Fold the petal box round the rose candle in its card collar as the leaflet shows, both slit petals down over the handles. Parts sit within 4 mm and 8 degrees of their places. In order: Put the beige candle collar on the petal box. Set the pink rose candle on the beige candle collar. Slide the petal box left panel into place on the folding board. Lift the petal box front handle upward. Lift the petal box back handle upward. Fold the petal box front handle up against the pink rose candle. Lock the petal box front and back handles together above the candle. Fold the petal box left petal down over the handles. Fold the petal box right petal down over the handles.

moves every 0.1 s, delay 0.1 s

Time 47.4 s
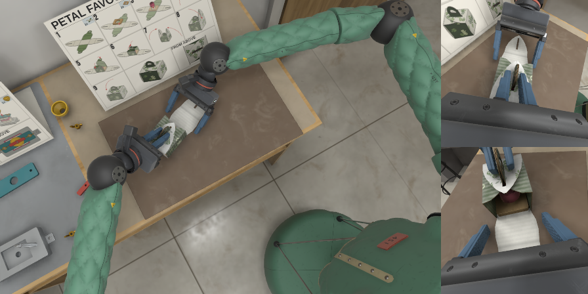C576 R472739325453564439421500561100e621704386 L462724312548561563579500439016e432692151

hold
L501500500
hold
hold
R501500498504500497490
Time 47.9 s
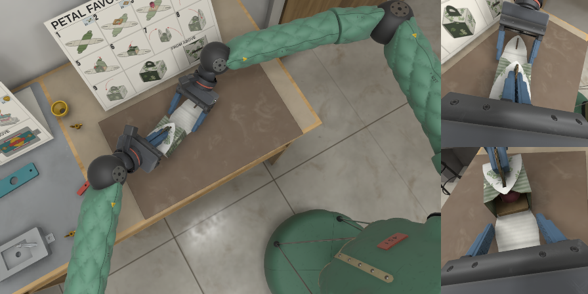C576 R472739325453564439421500561081e621704386 L462724312548561563579500439003e432692151

R501498498509500493500
R500496497513500490500
R500494497514499489500
R500494497515499489500
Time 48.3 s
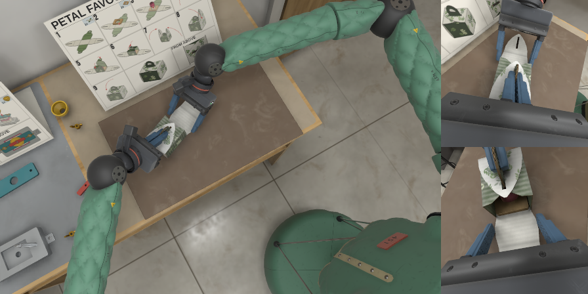C576 R472739325460576448421500562080e617695385 L462724312548561562579500439003e432692151

R500494497515499489500
R500494497515499489500
R500494497515499489500e470467484
R500495497515499489500e467467481
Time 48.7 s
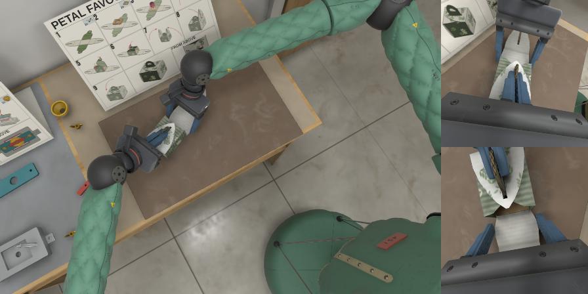C576 R471738324474590466421500562080e608679381 L462724312548562562579500439003e432692151

R499495497515499489500
R499495497514499489500
R499495497514500490500
R500495497510500492500
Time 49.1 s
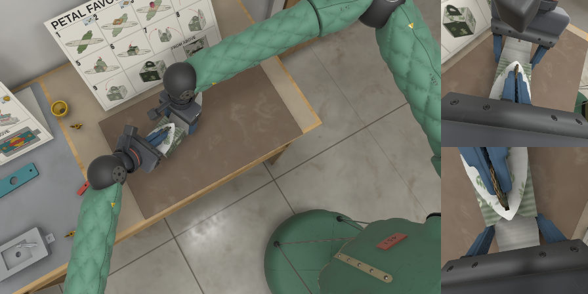C576 R471736323489598486421500561080e596665374 L462724312548562562579499439003e432692151

R501496498505500496500
hold
hold
R501497499500499500517
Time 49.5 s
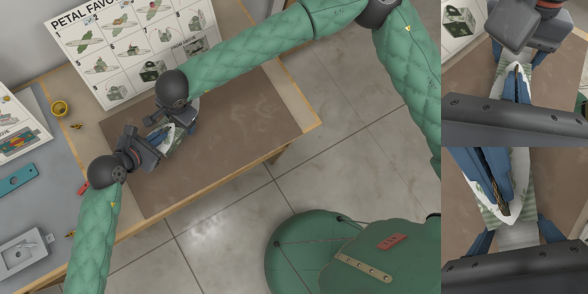C576 R470736323495600493421500562080e591660370 L462724312548561562579499439003e432692152

hold
R501498499
hold
R502495502497500502500
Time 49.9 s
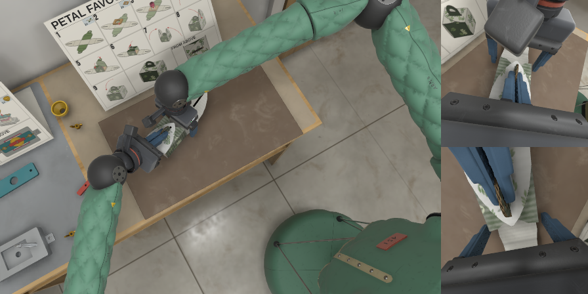C576 R470736323495600493421500561097e591660369 L462724312548561562579500439003e432692152

R504488504493500506500
R506483506490500508500
R507481507489500509500
R505485505491500507500
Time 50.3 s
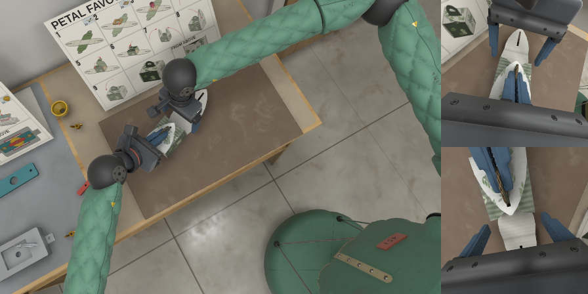C576 R472731324487598483421500561097e597662373 L462724312548562562579500439003e432692152

R503492502
hold
hold
R501498500
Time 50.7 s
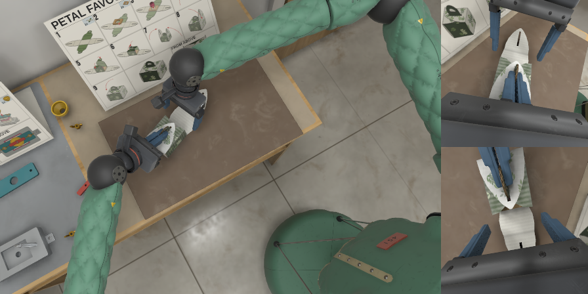C576 R472729325483596477421500561097e602665377 L462724312548561562579499439003e432692151

R502498501499500501460
R506497506496500503460
R512497513493500505460
R518496522490500508460
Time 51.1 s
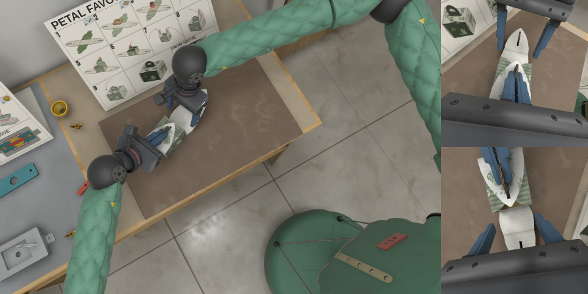C576 R473728326481595475421500561076e604667378 L462724312548561562579499439003e432692152

R522495527487500510460e542533520
R523494528485500511460e543535518
R524494529484500512469
R523494529484500512500
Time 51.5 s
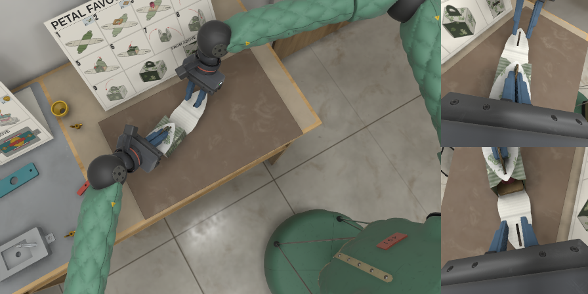C576 R482727338468584457421500561016e621677385 L462724312548561562579500439003e432692152

R523495529485500512500
R522505527486500511500
R520517523487500509500
R511529513491500506500e514539500
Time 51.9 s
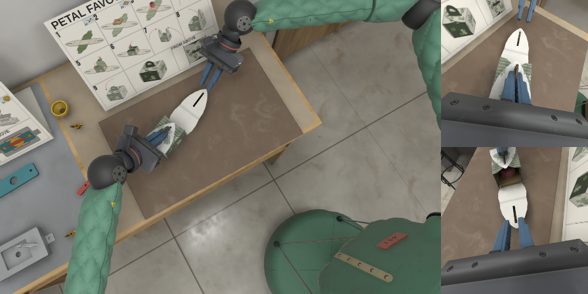C576 R491727349455568442421500561016e640693390 L462724312548561562579500439003e432692151

R502531501495500504500e500530498
R491520486498500502500e486518497
R484501477e477505497
R484479477e477491498
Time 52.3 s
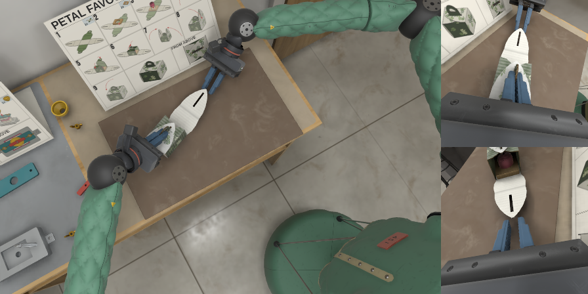C576 R490737348452561437421500561016e644704390 L462724312548561562579499439003e432692151

R487465482e479486498
R488459483e480483498
R485462479e477484497
R481467473e470487495
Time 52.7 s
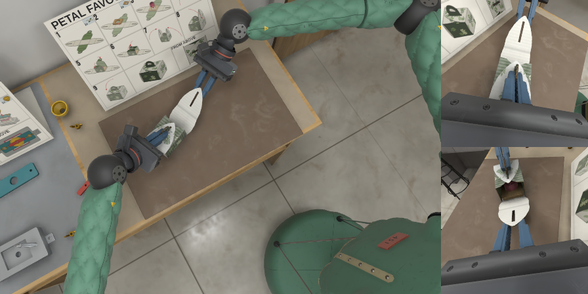C576 R484725340452562438421500561016e637698389 L462724312548561562579500439003e432691151

R478471470e468486494
R476479467e466490493
R476486466e464494491
R476492468e467497491
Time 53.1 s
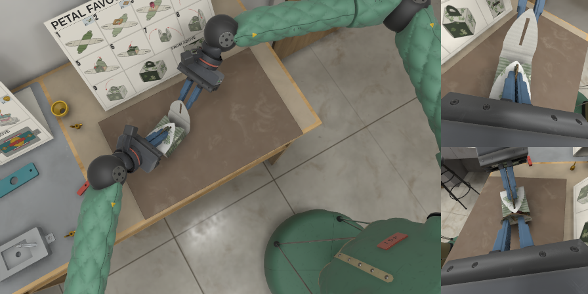C576 R474715328452562438421500561016e625691387 L462724312548561563579500439003e432692151

R478499470e467501490
R482505474e472504491
R487509480e479508493
R491507487e483507496
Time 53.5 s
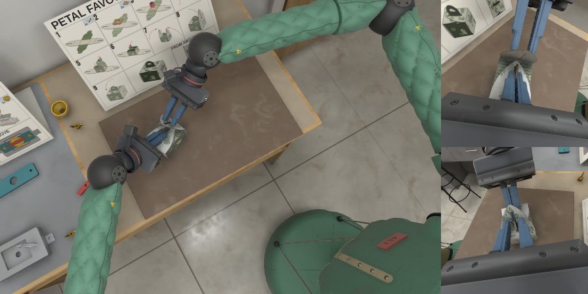C576 R465716316452562438421500561016e614689384 L462724312548561562579499439003e432692152

R495507491e489506496
R498505495
hold
R502499500
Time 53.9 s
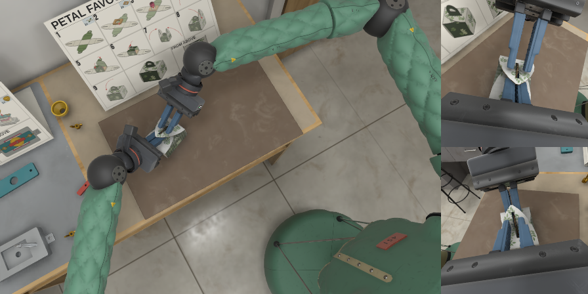C576 R462718313452562438421500561016e610690383 L462724312548561562579499439003e432692152

hold
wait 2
L501498500
hold
hold
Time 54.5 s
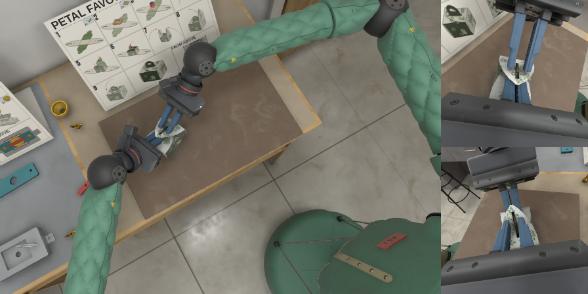C576 R463718313452562438421500561016e610690383 L462724312548561562579499439003e432692152

hold
L502499500500500500518
hold
hold
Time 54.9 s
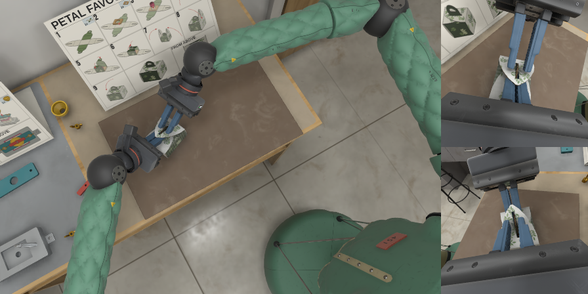C576 R463718313452562438421500561016e610690383 L462724312548561562579499439003e432692152

hold
L501498500
hold
L499497497
L495495491
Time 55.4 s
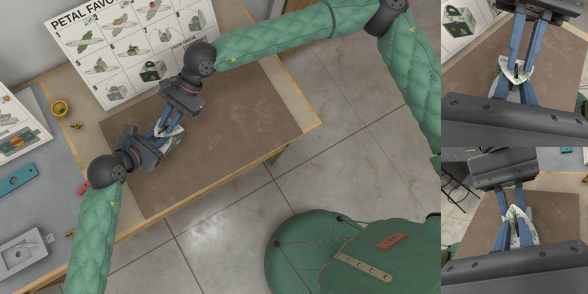C576 R463718313452562438421500561016e611690383 L462724312548561562579499439021e432692152

R501500499 L489491483
R499504497 L482485474500499501500
R499508496 L478481468498496502500
R499510497 L477478464495492504500
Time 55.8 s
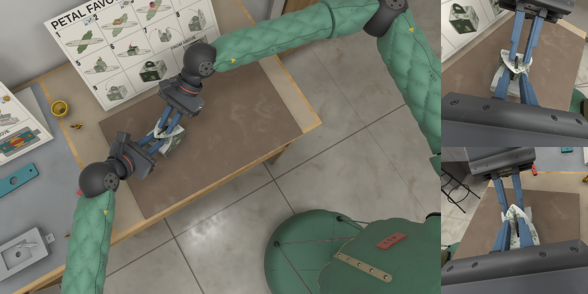C576 R462719313452562438421500561016e610690383 L457721306548562563580499440021e433692145

R500508498 L480477465492489505500
R500507499 L481476466490487505500e508485477
R501505500 L483479469490487505500
L487483476492490504500
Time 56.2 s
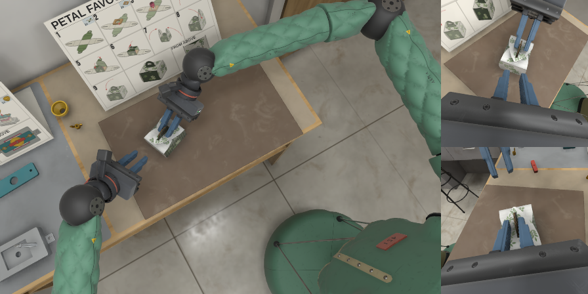C576 R462723312452562438421500561016e609692382 L449714293537569563586500450021e437687132

R501500500 L491489484495493503500
hold
L500498498
hold
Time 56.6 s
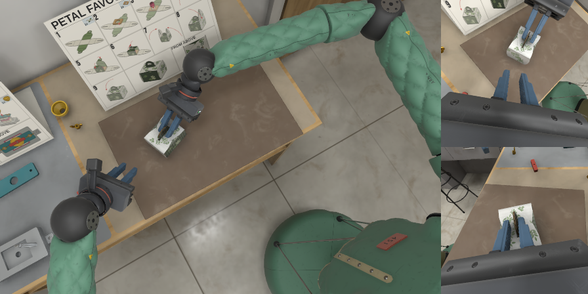C576 R462724312452562438421500561016e609693382 L443708284525576560592500462021e439685127

R501500500500500500500
hold
hold
L502498500
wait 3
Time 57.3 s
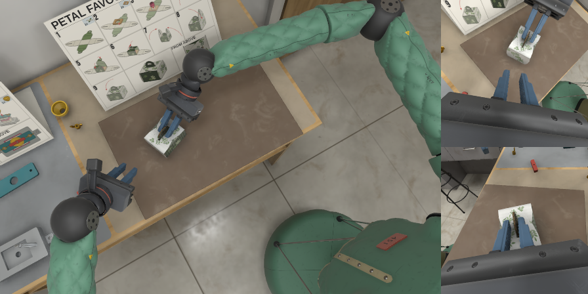C576 R462724312452561437421500561016e609693382 L443708284525576560592500462021e439685127

R504493503500500500540 L502498500500500500540
R508485508500500500540 L502498500500500500540
R514473516501502499540 L502498500500500501540
R521469522503504498540 L502497500500500501540
R528471529505508495534e526469507 L502497500500500500536
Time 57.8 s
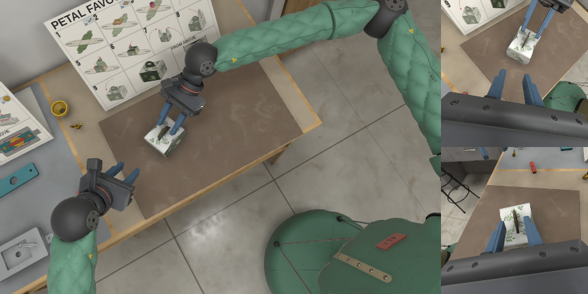C576 R464719315452562438421501562046e613691384 L443708284525576560592500462044e439685127

R532479533507511493500e530463506 L501498500
R533483534507513493500e533464505
R532486533507513493500
R525489526506510494500
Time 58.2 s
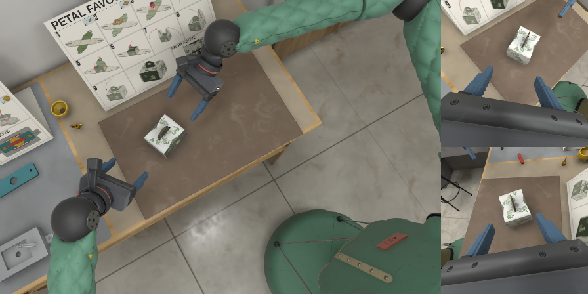C576 R476710328449570451431501573080e627675387 L444708284525576560592500462080e439685127

R517492517504506496500
R509496509502503497500
R504497503501501499500
hold
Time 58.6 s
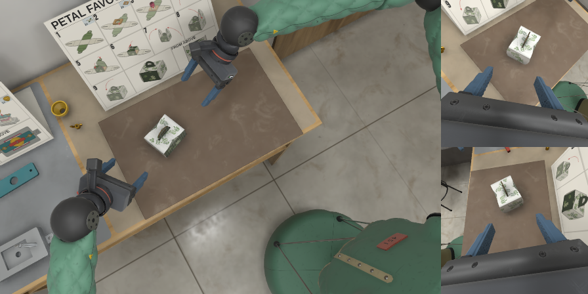C576 R483707336449576460439501579080e635668387 L443708284525576560592500462080e439685127

hold
hold
hold
hold
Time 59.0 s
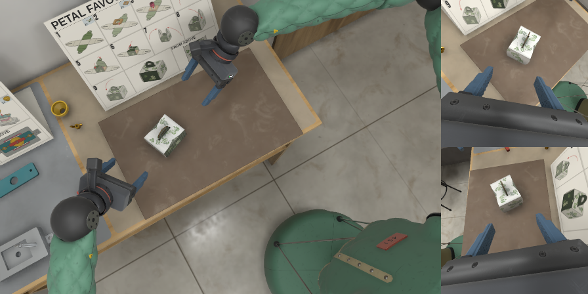C576 R483707336449576461439500580080e635668387 L443708284525576560592500462080e439685127

hold
hold
hold
hold
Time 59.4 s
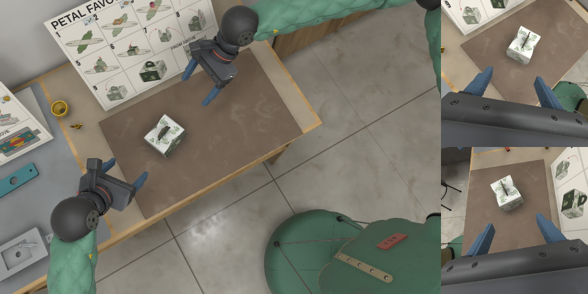C576 R483707336449576461439500580080e635668387 L443708284525576560592500462080e439685127

done
